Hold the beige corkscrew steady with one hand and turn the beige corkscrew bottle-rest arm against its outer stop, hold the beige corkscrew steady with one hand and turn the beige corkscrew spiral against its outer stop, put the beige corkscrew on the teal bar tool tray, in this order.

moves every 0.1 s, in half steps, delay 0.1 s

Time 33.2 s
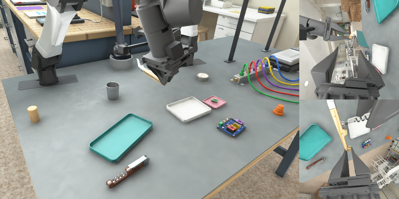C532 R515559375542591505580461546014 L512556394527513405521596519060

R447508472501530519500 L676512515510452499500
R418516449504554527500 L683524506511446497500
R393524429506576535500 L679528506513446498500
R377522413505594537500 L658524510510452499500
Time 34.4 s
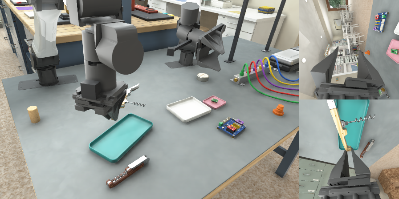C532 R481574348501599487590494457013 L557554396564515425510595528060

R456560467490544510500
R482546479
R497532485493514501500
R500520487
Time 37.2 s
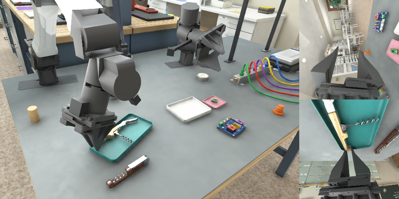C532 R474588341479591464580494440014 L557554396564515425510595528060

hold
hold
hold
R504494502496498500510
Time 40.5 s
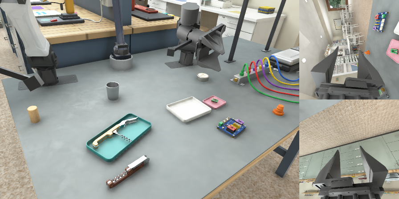C532 R419562322462590479538495408060 L557554396564515425510595528060

hold
hold
hold
hold
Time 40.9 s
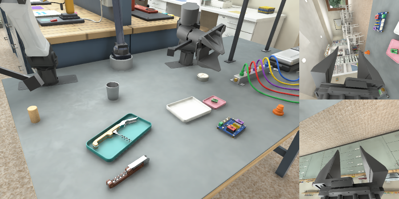C532 R419562322462590479538495408060 L557554396564515425510595528060

done
